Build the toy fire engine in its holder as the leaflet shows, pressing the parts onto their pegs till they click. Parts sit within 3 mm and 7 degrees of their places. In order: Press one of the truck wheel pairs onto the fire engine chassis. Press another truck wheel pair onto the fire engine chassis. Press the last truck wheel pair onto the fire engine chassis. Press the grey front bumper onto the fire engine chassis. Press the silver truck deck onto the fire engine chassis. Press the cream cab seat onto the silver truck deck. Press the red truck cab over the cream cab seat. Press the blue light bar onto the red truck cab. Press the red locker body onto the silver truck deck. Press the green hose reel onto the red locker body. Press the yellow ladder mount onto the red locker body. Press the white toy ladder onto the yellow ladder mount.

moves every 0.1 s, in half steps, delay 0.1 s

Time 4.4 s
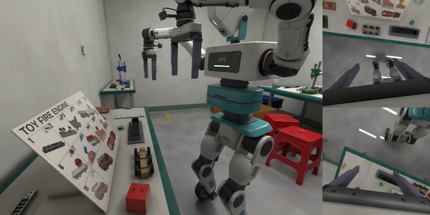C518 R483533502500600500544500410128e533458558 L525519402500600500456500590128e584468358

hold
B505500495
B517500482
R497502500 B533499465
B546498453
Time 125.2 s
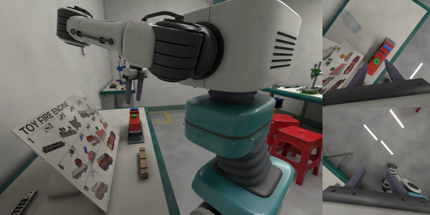C518 R565545482500600500576500435077e637496474 L465555442483598511557500583064e445481367

hold
hold
hold
L494490497499492499500
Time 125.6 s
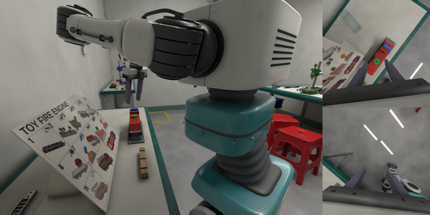C518 R565545482500600500576500435077e637496474 L465555442483598511557500582064e445481367

L487480493499482499500
L479464487499466499500
L471448484500450497500
L464438479500440497500
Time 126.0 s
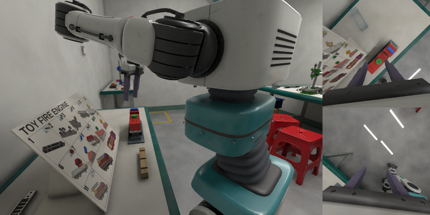C518 R565545482500600500576500435077e637496474 L462549440483598507539500592064e445478366

L461434476499434499500
L461432476500432497500
L461436476500432497500
L454448472500432497500
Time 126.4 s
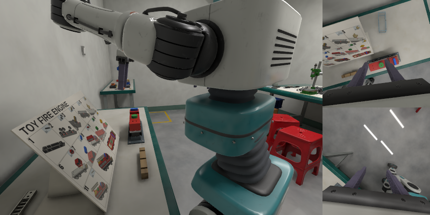C518 R565545482500600500576500435077e637496474 L453534435484599499489500599064e446472363

L447464467500432497500
L440480466500434497500e494490479
L436492464503434497500e489494474
L432496463503434497500
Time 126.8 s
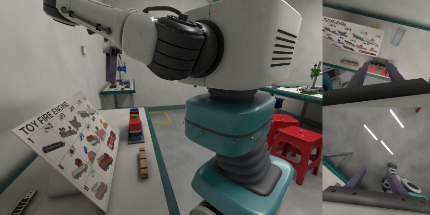C518 R565545482500600500576500435077e637496474 L439527426490599491436500577064e444469357

L433498461501434499500
L432498463501432499500
L429498462503432500500
L426498462503432500500
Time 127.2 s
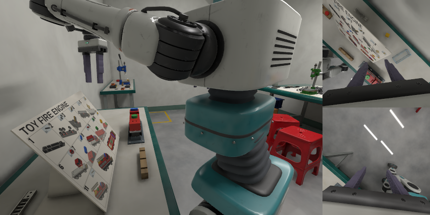C518 R565545482500600500576500435077e637496474 L424526418497599490406500534064e441470352

L423498462503432500500
L421498462503432500500
L421498462504432502500
L422502464503430503500
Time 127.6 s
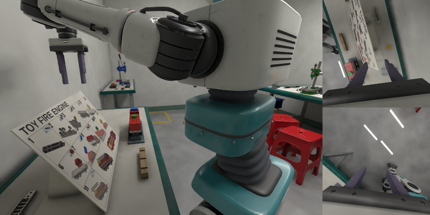C518 R565545482500600500576500435077e637496474 L409526410502600492401501488064e440472350

L426510465503430503500
L440528474501432504500
L454548480501432504500
L468566486503432506500
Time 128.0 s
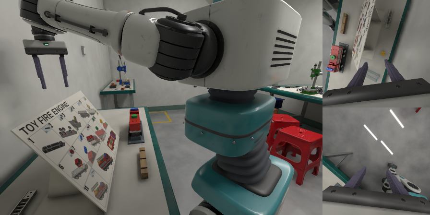C518 R565545482500600500576500435077e637496474 L394530403504600495421500438064e439475350

L478578491503432509500e484522466
L483586494503430509500e485522467
L486590494503426509500
L486592494503422509500
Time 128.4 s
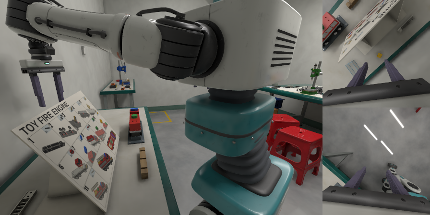C518 R565545482500600500576500435077e637496474 L389548401500600498465498406064e435481344

L486592494504420510500
L487590493505418511500
L490588493504420510500
L493582493503434506500
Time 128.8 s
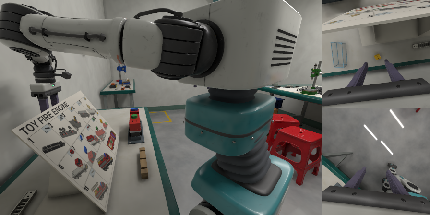C518 R565545482500600500576500435077e637496474 L386569399494600499526500403064e433488340

L493576496503452500500
L492562497503478492500
L492548497503500486500
L494534500503506492500
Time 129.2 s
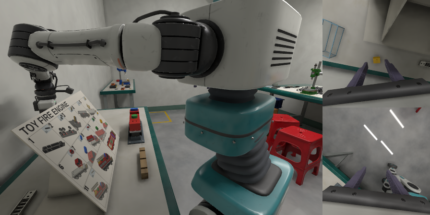C518 R565545482500600500576500435077e637496474 L384586398499600499551500414064e434499345

L499522501
L500510500500502500500
hold
hold
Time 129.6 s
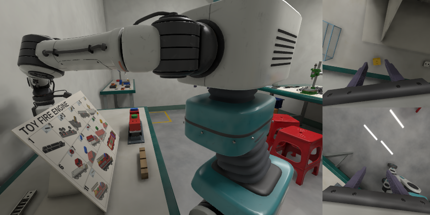C518 R565545482500600500576500435077e637496474 L384589398500600500550500413064e434501346

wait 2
L500488500503500503482
L500474497507500504500
L499460490511502506500
L499456487515504508500
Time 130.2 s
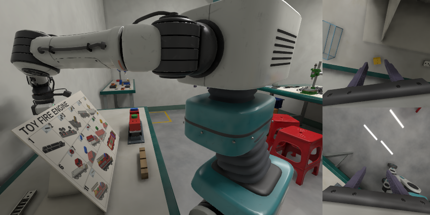C518 R565545482500600499576500435077e637496474 L384586398498600502549503413051e433498342

L499474487517504506500
L499500484514502506500e499490443
L499524490510500505500
L499538499506500503500
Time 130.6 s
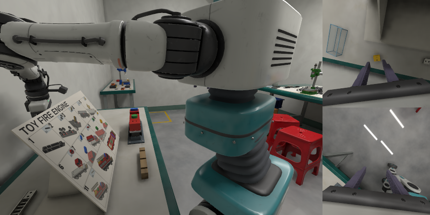C518 R565545482500600499576500435077e637496474 L384581395492599513547515413046e432494327

L497534503
L497522503
L500510503
hold
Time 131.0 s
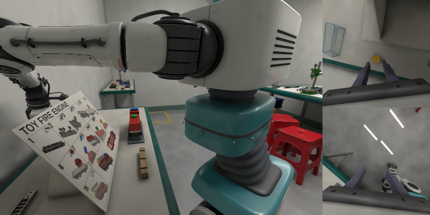C518 R565545482500600500576500435077e637496474 L383588395491598516547518413046e431497327

L500500500
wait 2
L500506500
L500514503
L500526506
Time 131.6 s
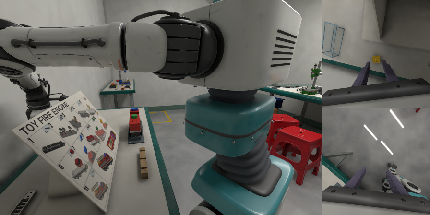C518 R565545482500600500576500435077e637496474 L383588395491598516547518413046e431497327

L498536507
L496540507501502499500
L497538506
L498530504
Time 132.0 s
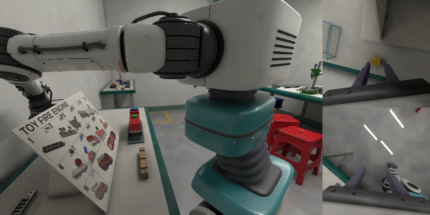C518 R565545482500600500576500435077e637496474 L383595396492598516546518413046e432501331

L498518504
L499508501
hold
hold
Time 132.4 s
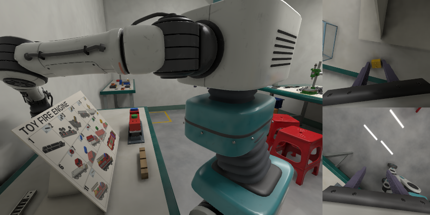C518 R565545482500600500576500435077e637496474 L383600397492598516546518413046e432504333

L500500500500500500460
L500500500499500499460
L500500500499500499460
L500500500500500500460
L500500500500500500490
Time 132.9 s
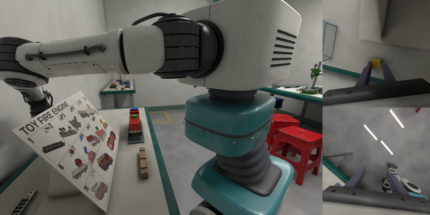C518 R565545482500600500576500435077e637496474 L383600397492598516546518413034e432504333

L500500500500500500490
L500498500500500500490
L499492499
L501480499500496500500
L507458499499474499500
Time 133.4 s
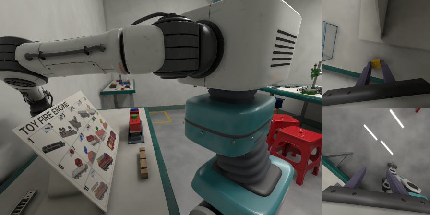C518 R565545482500600500576500435077e637496474 L382599397492598516546518413034e432504333

L514436500499456499500
L515424508499472496500
L515418522500502494500
L514412544500538497500
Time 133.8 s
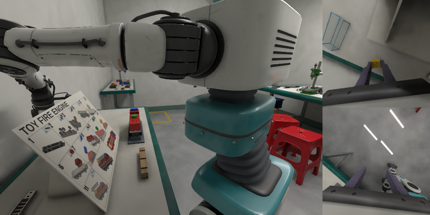C518 R565545482500600500576500435077e637496474 L385584398491599514563516424034e432494330

L514408561500568503500e506466541
L513410578500584506500
L514420591500590508500
L519436605500590511500
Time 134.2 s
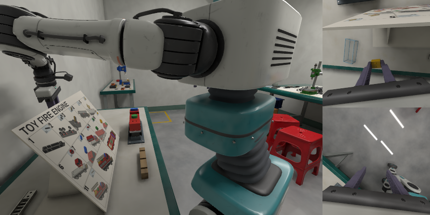C518 R565545482500600500576500435077e637496474 L388566410497599517524517404034e433489338

L530450614500584511500
L555468613500570511500
L580486609500556508500
L605504594498542504500
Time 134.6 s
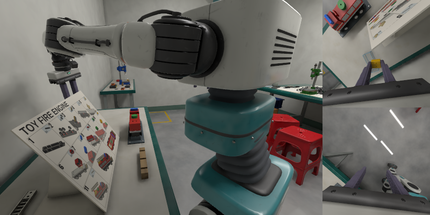C518 R565545482500600500576500435077e637496474 L396555435500599517462516409034e441489363

L622520580496530498500
L627530570496526493500
L624534562496524490500
L612530540497528491500
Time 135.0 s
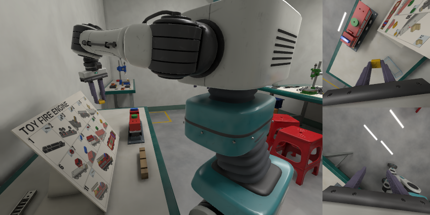C518 R565545482500600500576500435077e637496474 L421558454505599514439514422034e450490376

L599520517499534493500
L580514483500534494500
L568510453502532496500e455482446
L566506430502536496500e450478429
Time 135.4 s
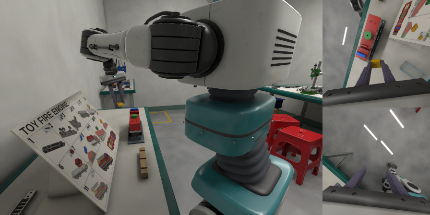C518 R565545482500600499576500435077e637496474 L444564458512599510423516438034e451492378

L571502409500540497500e453478426
L570500402499542499500
L564502407499540499500
L550508425499532499500
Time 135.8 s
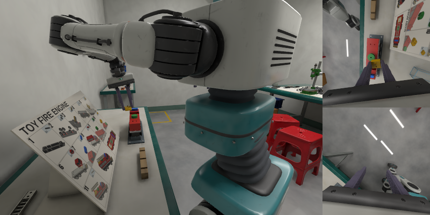C518 R565545482500600499576500435077e637496474 L459565440515599507408517464034e441487361

L534520449499522499500
L519526471499514499500
L507524487
L500516497
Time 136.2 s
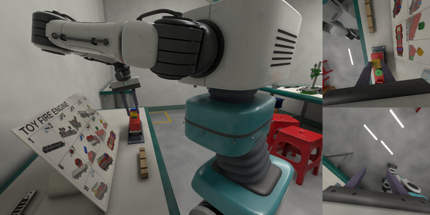C518 R565545482500600499576500435077e637496474 L468568428517599504403517482034e437487354

hold
hold
hold
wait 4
L500506500500500497500
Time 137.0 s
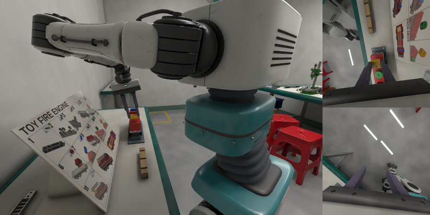C518 R565545482500600500576500435077e637496474 L468570428517599503403517482034e437488354

L501510499
L501514499
L501516499
L501518499
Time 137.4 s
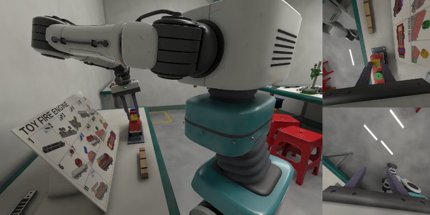C518 R565545482500600500576500435077e637496474 L468573427518598503403519482034e437490354

L500518500
L500522500
L500524500
L500532500
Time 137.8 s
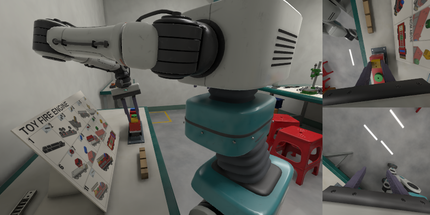C518 R565545482500600500576500435077e637496474 L468575427518598504403518482034e437491355

L499536499499500499500
L500536500
L500534500
L500524500
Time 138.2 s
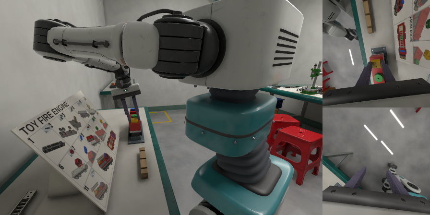C518 R565545482500600500576500435077e637496474 L468575427518598504403518482034e437492355

L500512500
L500510500
hold
hold
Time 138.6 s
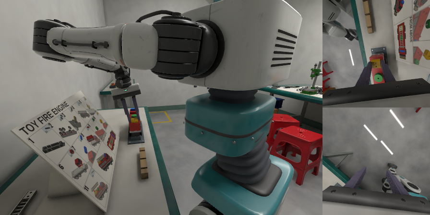C518 R565545482500600500576500435077e637496474 L468575427518598503403518482034e437492355

hold
L500506500499500499512
L500502500
L500500500
L500500500501500499500
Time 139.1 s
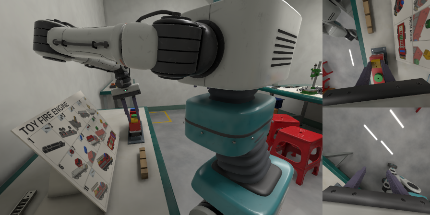C518 R565545482500600500576500435077e637496474 L468575427518598503403518482045e437491355

hold
hold
L500492500
L500480500
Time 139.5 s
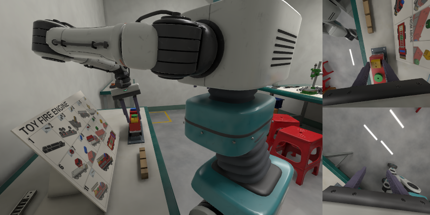C518 R565545482500600500576500435077e637496474 L468575427519598504403519482046e437492354

L496456498e502474496
L490436493
L485416481497500500500
L483404470496500501500
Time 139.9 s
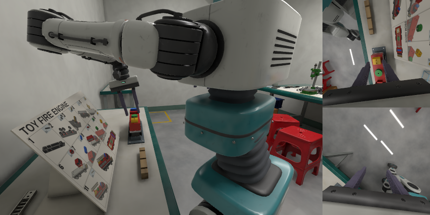C518 R565545482500600499576500435077e637496474 L467564426519598504403519482046e437487352

L480396461494500503500
L476396454494500503500
L475400450494500503500e503456456
L473408443494500503500e504460455
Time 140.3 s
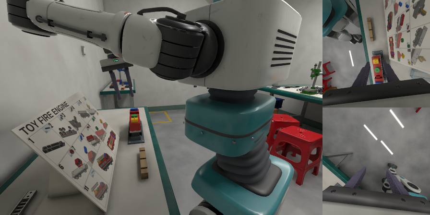C518 R565545482500600499576500435077e637496474 L462541417517599501403516481046e436477344

L467430430494500503500e499476443
L459454418494500503500
L449476405494500503500
L441492399494500503500
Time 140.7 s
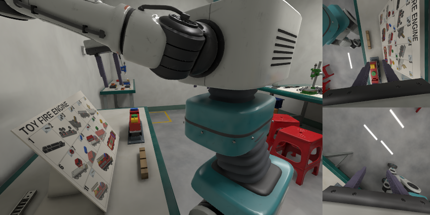C518 R565545482500600499576500435077e637496474 L454527400514599498403514481046e436472331

L431500403494500503500
L419500408493500504500
L409496412491500503500e506518442
L402494416493500504500e507514455
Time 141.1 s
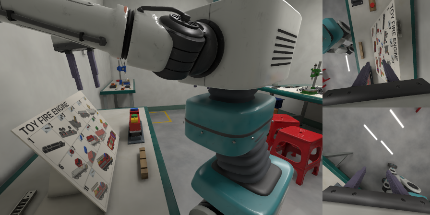C518 R565545482500600499576500435077e637496474 L438526379512599494403511480046e436478312

L396494416493500504500e507516461
L395496418e505514470
L400508423496500504500e505512476
L412526432494500505500
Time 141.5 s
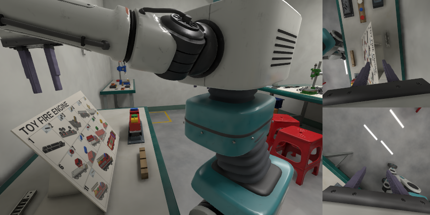C518 R565545482500600500576500435077e637496474 L413525359511599490403509480046e438482301

L431556447493500504500
L447584462494498503500
L463606472494498503500
L474618478496498501500
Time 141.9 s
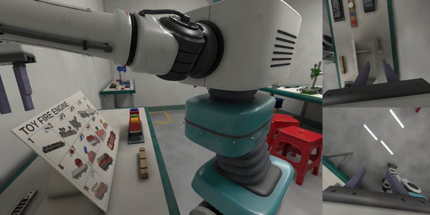C518 R565545482500600500576500435077e637496474 L402539350510599487403507478046e438486299

L479622481497496500500
L484622483497496500500e496518504
L491618484496498501500
L498610486496500504500
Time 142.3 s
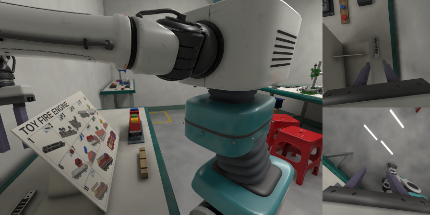C518 R565545482500600500576500435077e637496474 L398566345512598484403507476046e437492298

L510598488497504508500
L520578492498506510500
L514550495500504508500
L504528496
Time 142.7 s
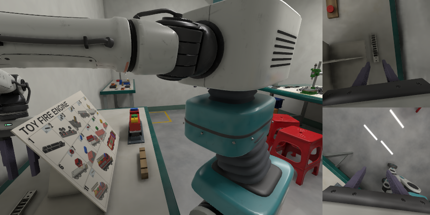C518 R565545482500600500576500435077e637496474 L401587343505598480402501479046e437497297

L500512497
L500502500500500500500
hold
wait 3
L499506499
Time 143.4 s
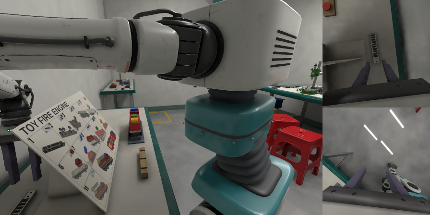C518 R565545482500600500576500435077e637496474 L401589343505598480402500479046e437497297

L500514497
L503526494
L502536493
L502540493
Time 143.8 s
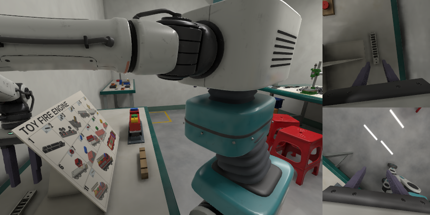C518 R565545482500600500576500435077e637496474 L401592342505598480402500479046e437498297

L503538492500502500500
L502528493
L502518496
L501510499
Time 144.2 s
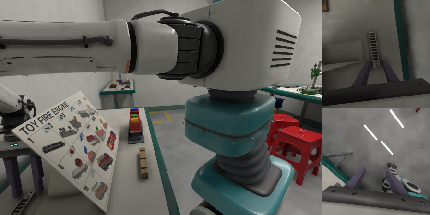C518 R565545482500600500576500435077e637496474 L401600340505598480402501480046e437500299

hold
hold
L500498500500500500460
L500498500500500500460
L500500500500500500460
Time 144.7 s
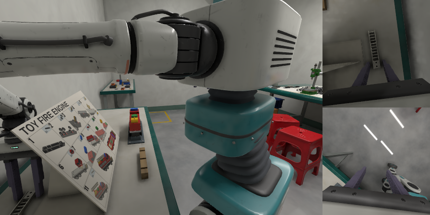C518 R565545482500600500576500435077e637496474 L402601340505598480402500480043e437500299

L500500500500500500468
hold
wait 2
L500492500
L499476501
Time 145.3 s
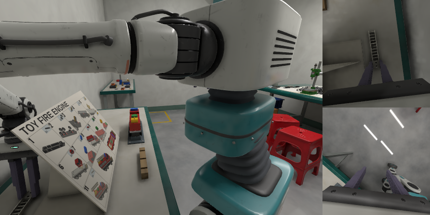C518 R565545482500600500576500435077e637496474 L402600340505598480402500480025e437500298

L489440505503496497500
L477408508506494495500
L470390517509496495500e503474497
L467384529510500496500
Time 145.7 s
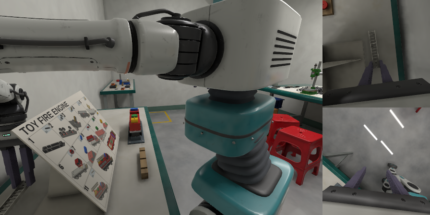C518 R565545482500600500576500435077e637496474 L398585342507598484403503477025e438496296

L462384541513502499500
L469394551514502500500
L522426559513502505500
L582456563510502513500
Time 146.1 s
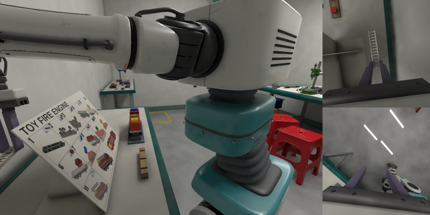C518 R565545482500600500576500435077e637496474 L391563350508599493403506478025e437492299

L588470552510500513500
L555476536508500506500
L525486521
hold
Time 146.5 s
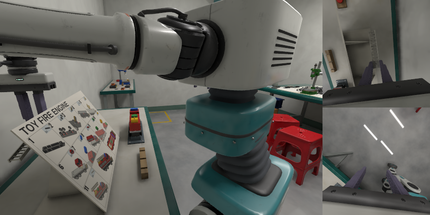C518 R565545482500600500576500435077e637496474 L406555361499600500402499480025e439492294

hold
L500498500500502500500
L494488503500508500500
L480476505500518497500
